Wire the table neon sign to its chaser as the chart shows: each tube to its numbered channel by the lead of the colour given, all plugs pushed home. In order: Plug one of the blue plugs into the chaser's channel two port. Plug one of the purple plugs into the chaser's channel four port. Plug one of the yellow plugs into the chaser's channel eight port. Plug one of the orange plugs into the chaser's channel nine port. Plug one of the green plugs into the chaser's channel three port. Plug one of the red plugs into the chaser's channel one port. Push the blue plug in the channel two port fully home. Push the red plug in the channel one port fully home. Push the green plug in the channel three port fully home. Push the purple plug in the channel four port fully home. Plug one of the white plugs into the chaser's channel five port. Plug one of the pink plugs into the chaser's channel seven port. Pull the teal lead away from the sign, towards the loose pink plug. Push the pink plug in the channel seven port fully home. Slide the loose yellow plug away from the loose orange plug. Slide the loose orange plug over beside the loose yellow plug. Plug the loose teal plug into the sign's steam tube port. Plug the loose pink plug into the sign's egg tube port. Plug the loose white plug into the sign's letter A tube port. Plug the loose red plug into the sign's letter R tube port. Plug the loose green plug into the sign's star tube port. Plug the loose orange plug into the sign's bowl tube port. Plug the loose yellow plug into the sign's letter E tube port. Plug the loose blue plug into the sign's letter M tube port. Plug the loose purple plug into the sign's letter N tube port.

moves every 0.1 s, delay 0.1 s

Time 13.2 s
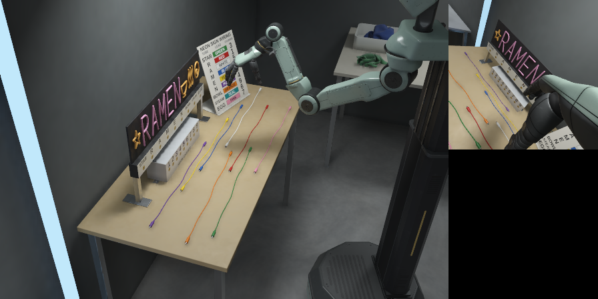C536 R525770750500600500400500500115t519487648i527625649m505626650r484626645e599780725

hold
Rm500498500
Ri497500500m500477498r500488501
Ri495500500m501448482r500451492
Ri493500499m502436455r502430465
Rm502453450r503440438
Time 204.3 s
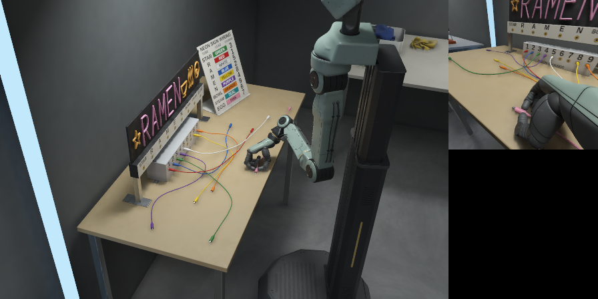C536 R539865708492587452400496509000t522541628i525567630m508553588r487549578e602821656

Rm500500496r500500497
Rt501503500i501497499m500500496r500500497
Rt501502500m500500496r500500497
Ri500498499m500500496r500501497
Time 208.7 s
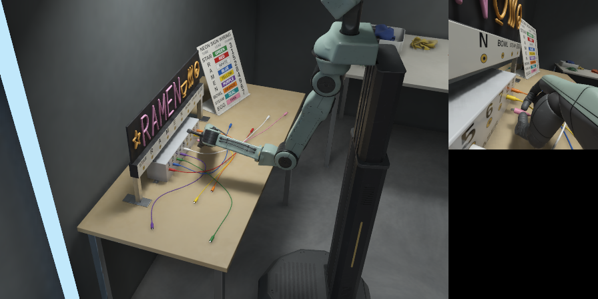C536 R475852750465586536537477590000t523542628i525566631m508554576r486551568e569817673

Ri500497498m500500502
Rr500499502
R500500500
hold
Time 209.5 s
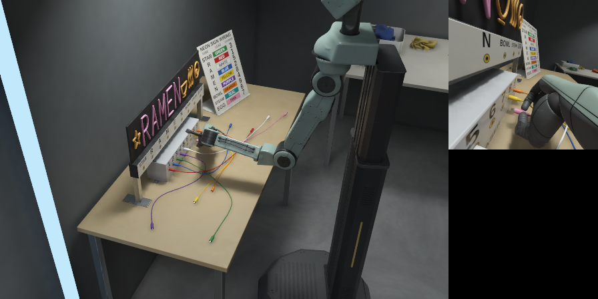C536 R473852750465586536537477590000t523542628i525566631m508554578r486550570e568816674

R488500504
R491500502
R494500501
R496499501
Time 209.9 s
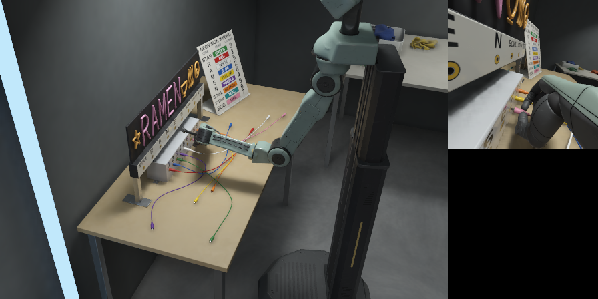C536 R469853751467587536537477590000t523542628i525566631m508554578r486550570e563814676

hold
R498500500i501496498
Ri501495498r500501499
Rt502505498m500500499
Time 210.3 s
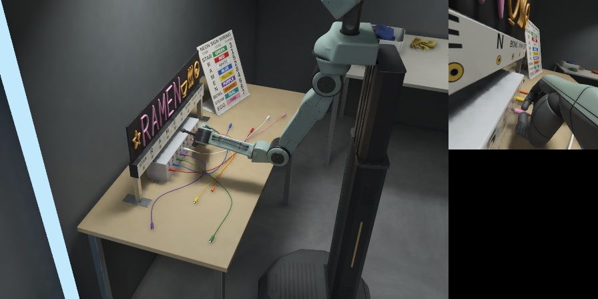C536 R468853752466587536537477590000t522542628i525566631m508554578r486550570e562814676

Rt502506498i501494497m500500498r500501498
Rt502511495i502490494m500500499r499500500
R498499500t503517491i503484490m500500501
Rt503519489i504482488m500500501
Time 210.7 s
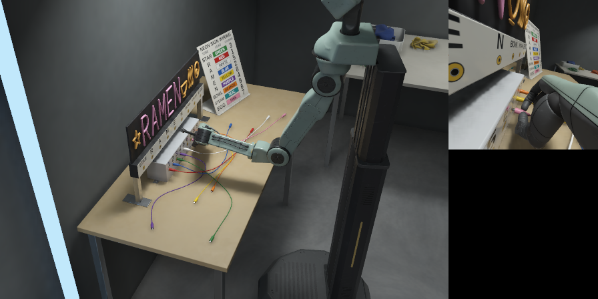C536 R468853751466587536537477590000t522542628i525566631m508554577r486551568e562814676

R497499499t504520489i504481487m500500499r501500499
R496499499t503520489
R494499500
R493499501
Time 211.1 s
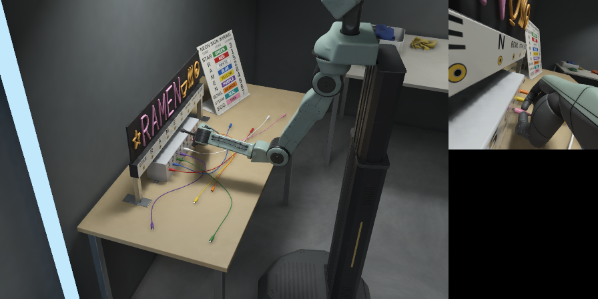C536 R468853751467587536537477590000t522543628i524567631m508554576r487551568e561813676

R492499502500499500500
R491499503
R490499503
R490499502
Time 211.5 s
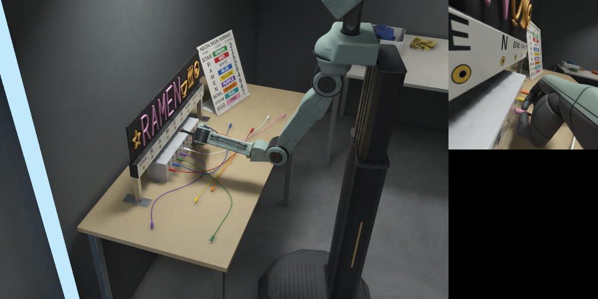C536 R466852752467587535537477590000t521543628i524567632m508553576r487551568e560813676

hold
R495499500
R497499500
R498499499
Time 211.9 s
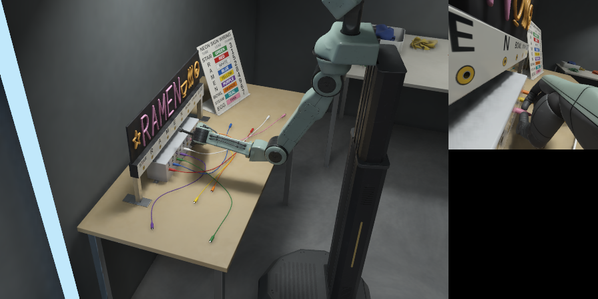C536 R466852752466587535537477590000t521543628i524567632m508553576r487551568e559812677

hold
hold
Rt503510495i502489494
Rt499500500i500499500
R498499500t500499500i500501500
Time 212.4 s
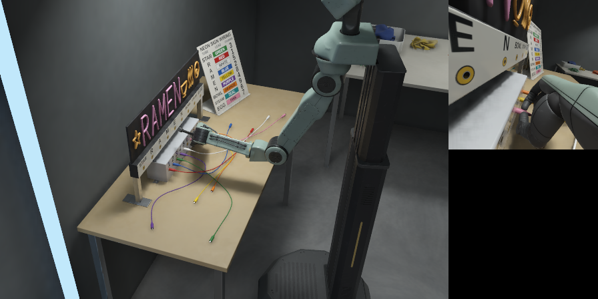C536 R466852752466587535537478590000t521543628i524567632m508553576r487551568e559812677

Rt500499500
Rt501498500i500501500
R501501500t500498500i500501500
Rt500495500i499505500m500500501r500500501
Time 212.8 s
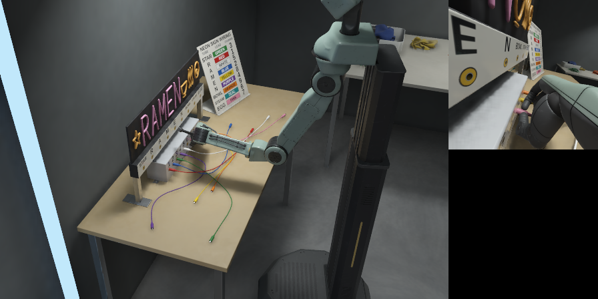C536 R465852752466587535537477590000t521541628i524568632m508553576r487551568e559812677

Rt501492501i499511498m500499506r500498506
Rt501494500m500498509r500497508
Rt501498500i500504499m500499509r500498508
Rm500500507r500499506
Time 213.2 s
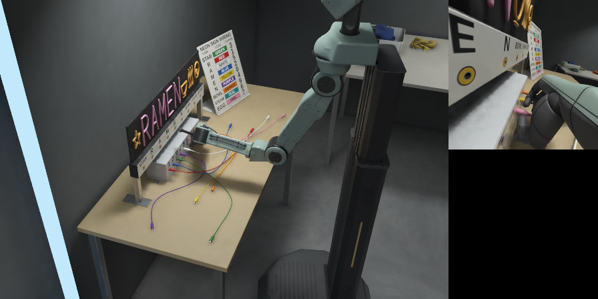C536 R465852752466587535537478590011t522534629i523578630m508552583r487549574e559812677

hold
Rm500501503r500500502
hold
R500499500r500500501
R500498500
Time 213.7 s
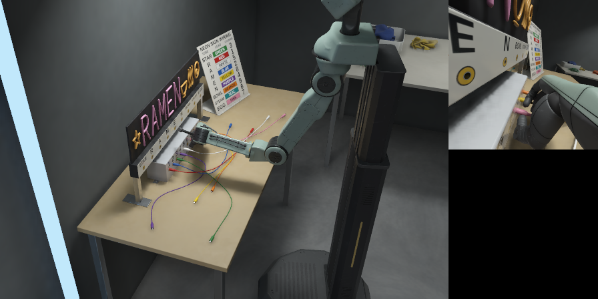C536 R465852752466587535537477590011t522535629i524577630m508553589r487548579e559812677

R501495500
R501491500
R504488498
R509485496
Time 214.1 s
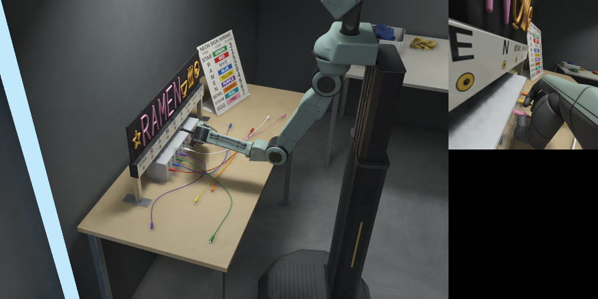C536 R466850752466587535537478590011t522535628i524577630m508553589r487548580e559813677

R514481494
R519476493
R520474493
R518475494
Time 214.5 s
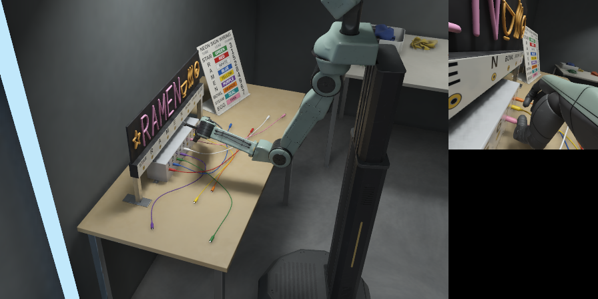C536 R472841750466587535537478590011t522535628i524577630m508553589r487548580e564815675

R514479496
R509485497
R504492498
R501497499
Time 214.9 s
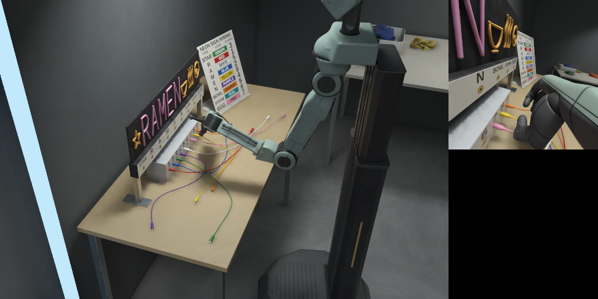C536 R478832747466587535537478590011t522535628i524577630m508553589r487548580e568816674

hold
hold
R500500501
Rt499503503i501498501m499499501r499500503
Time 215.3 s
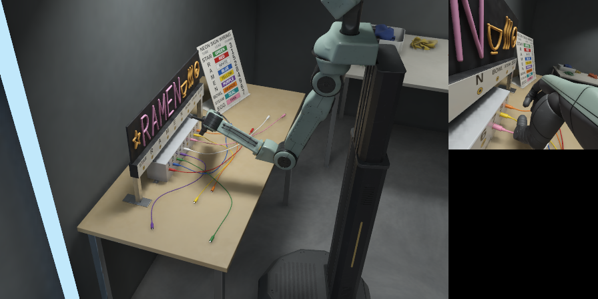C536 R478831747466587535537478590011t522535628i524577630m508553589r487548580e568816673

Rm499501503
Rt500506501i501501501m499501503r499500503
Rt501510498i501503502m500501503r499500503
Rt501510498m500501503r499501503
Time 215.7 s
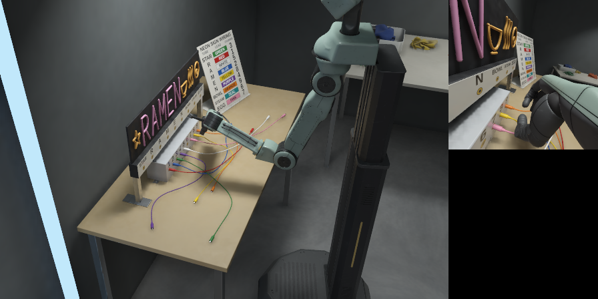C536 R478831747466587535537478590006t521540631i525577631m507553592r486548583e568816674

Rt501510498m500501503r499501503
Rt501509497i501501501m500501503r499501503
Rt502509497i501501501m500501503r499501503
Rt502509497m500501503r500501503
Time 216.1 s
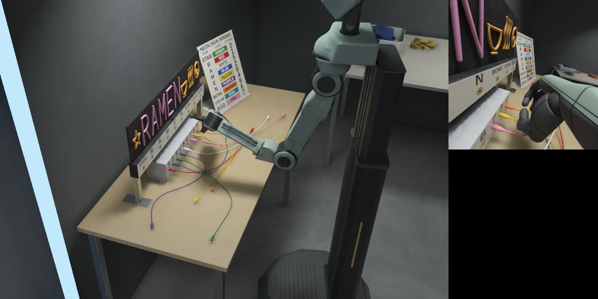C536 R478831747466587535537478590000t523552628i526579633m507554596r484549587e568816674

Rt502509496i501501501m500501503r500501503
Rt502509496i501501501m500502503r500501503
Rt502509496i501501501m500502503r500501503
Rt502509495i500501501m500502503r500501503
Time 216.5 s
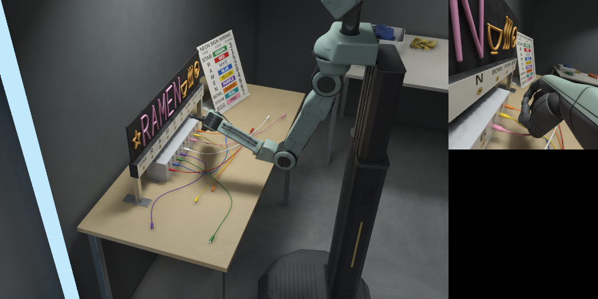C536 R478831747466587535537478590000t525563623i527580635m507556600r484550591e568816674

R502500500500499500500t502508495i500501501m500502503r500501503
R506499500500498499500t503508495i500500501m500502503r500501503
R514499502500495498500t503508495i500500501m500502503r500501503
R522499505500490497500t503508495i500501501m500502503r500502503
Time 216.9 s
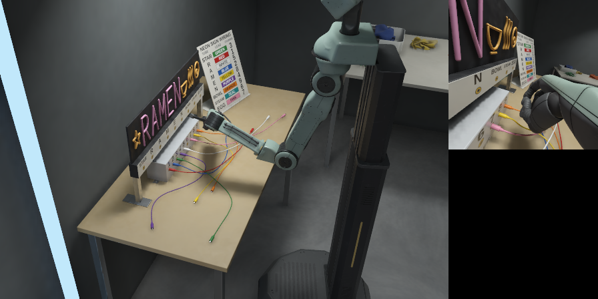C536 R480831747466588534534477591000t528573618i527582636m507559604r484551595e570817673

R528497508501487497500t502508494i500501501m500502503r500502503
R533496509501486496500t502507494i500501501m500502503r500502503
R535497510501485495500t502507494i500501501m499502503r500502503
R535497510502484495500t502507494i500501501m499502503r500502503
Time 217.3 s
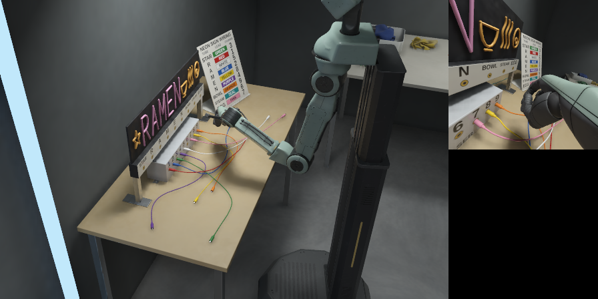C536 R493830751466590528514475596000t531582612i527583637m507562607r484554598e583820671

R535497509502484496500t502507495i500501501m500502503r500502503
R536497509502485496500t501507494i500501501m500502503r500502503
R536497509503485496500t499507494m501502503r500502503
R535497509503485496500t498507494i498500501m500503503r500502503
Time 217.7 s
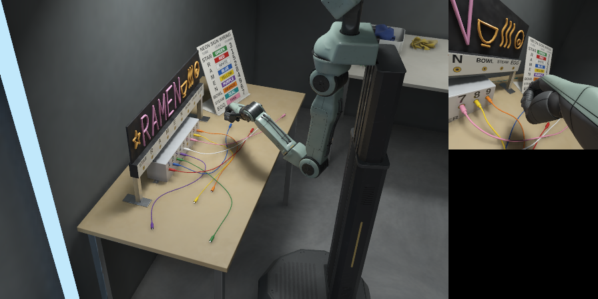C536 R509829755466591522488472595000t533589607i528586639m506564611r484556602e596821666

R533497508503486496500t499507494m500503503r500502503
R530497508503487497500i499499501m500503503r500502503
R524498507502490497500t501506494i500498501m500503503r500502503
R515498505502494498500t502506493m500503503r501503503
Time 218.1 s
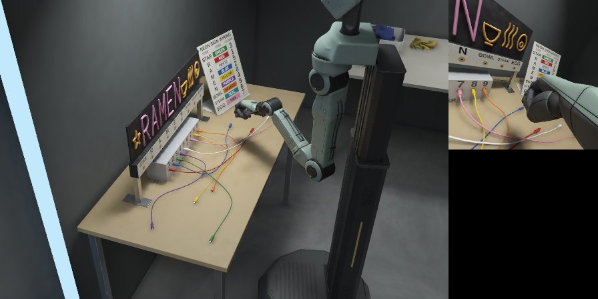C536 R523828758466592519467470589000t531592605i527591641m507567614r484558606e602821660

R508499502501496499500t502506493i500497501m500503503r500503503
Ri500497501m500503503r500503503
Rt496505494i500497501m500503503r500503503
Rt491505495i500497501m500503503r500503503
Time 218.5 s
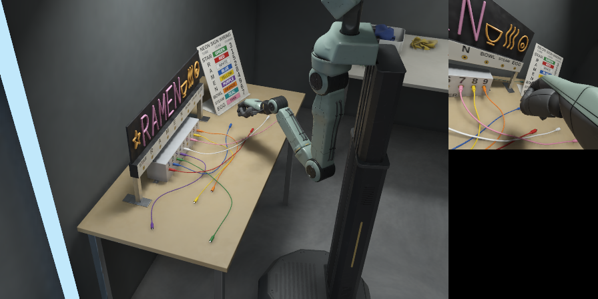C536 R526827759466592518462469587000t534594604i527593642m507570618r485562610e602821659

Rt490504496i500497501m500503503r500503503
Rt493503497i501497501m500504503r500503503 B503500499
Rt495501499i501497501m500504503r500503503 B512500499
Rt496500500i501497501m500504503r500503503 B525500500
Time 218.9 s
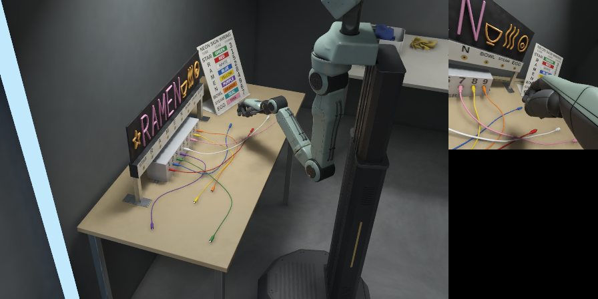C536 R526827759466592518462469587000t525594605i526596643m507575622r485566614e602821659

Rt496499501i501497501m499504503r500503503 B537500500
Rt496499501m499504503r500503503 B546500499
Rt497499502i501498501m500504502r500504503 B551500499
Rt497499502m500504502r500504503 B552500500
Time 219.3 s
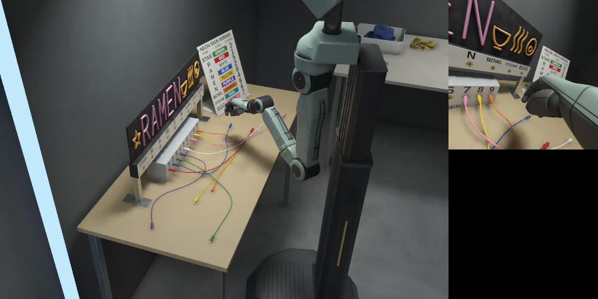C536 R508827761466592518462469587000t520592606i527595645m506580626r485570617e587821660

Rt497499502i500500501m500504502r500504503 B550500500
Rt498499502i500501501m500504502r500504502 B544500499
Rt499498503m500504502r500504502 B536500499
Rt499498503i500502501m500504502r500504502 B525500500
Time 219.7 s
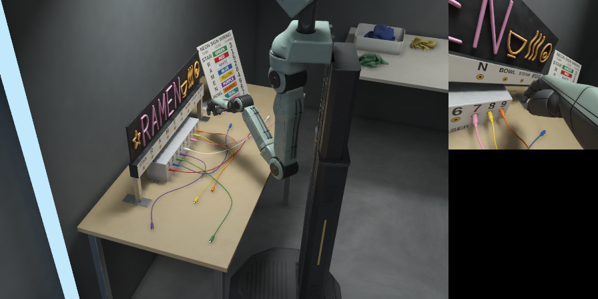C536 R487828763467593518462469587000t517591609i527595646m506585628r485575621e565821662

Rt498498503m500504502r500504502 B511500500
Rt498498502i500502500m500504502r500504502
Rt499498503i500502501r500504502
Rt499498503m500502502r500504502
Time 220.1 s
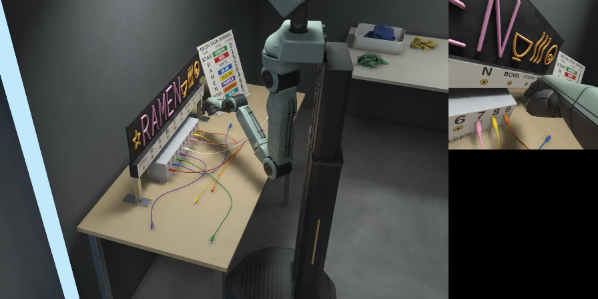C536 R483827763467592518462469587000t515589612i527597647m506590631r485580623e559821662

Rt499498503r500504502
Rt502501500i500502501
Rt511506494m500501502r500502502
Rt511502501i500502500
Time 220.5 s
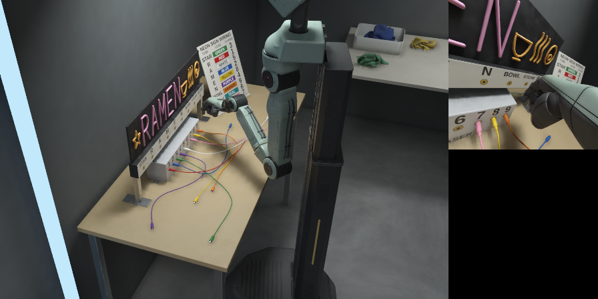C536 R483827763467592518462469587000t516589615i527600648m506591632r485584626e559821662

Rt510502500i500503500m500501502
Rt506503499m500501502r500501501
Rt502505497i500501501m500502501r500501501
R501501502500499500500t494507493i500501501m500502501r500501501
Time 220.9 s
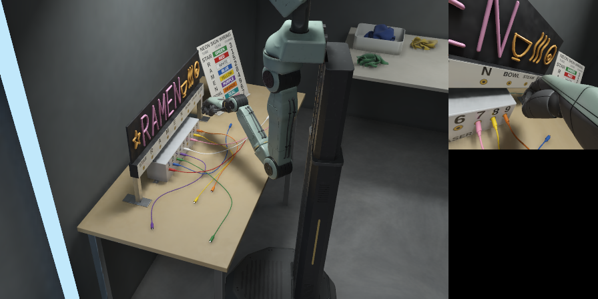C536 R483827763466592518462469587000t529593614i527604648m506593635r485586627e559821662

R502503504501497499500t490504496m500502501r500501501
R503507508502494499500t490501498i500501500r500501501
R504510512502491498500t494500500i500500501m500501501r500501501
R506514516503488497500t496498501m500501501r500501501
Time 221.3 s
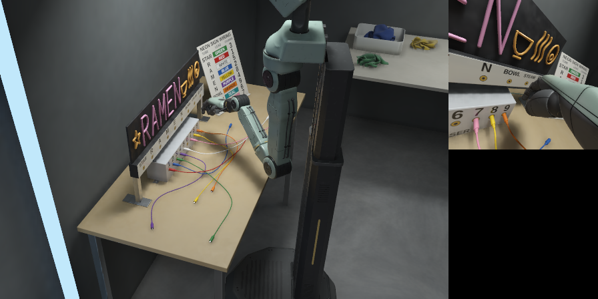C536 R484830766467593517456468584000t519596612i527606649m506595636r485587629e558821663

R508516519504485497500t497498502i500501501m500501501r500501501
R509518521504484498500t498498502i500503500m500501501r500501501
R509518522504484498500t499498502m500501501r500501501
R509517522505484498500t498498502i500503500m500501501r500501501
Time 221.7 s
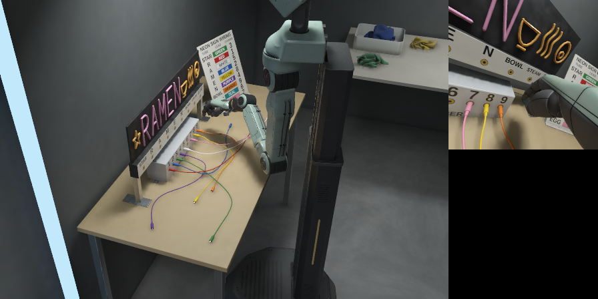C536 R487837774467593515437466569000t516594614i527608650m506596638r485588630e555821669

R509517522505484498500t499498502m500501501r500501501
R508519520505484498500t499498502i500502500m500501501r500501501
R507520518505484498500t500498502i500502500m500501501r500501501
R506520514504486498500t499498502m500501501r500501501
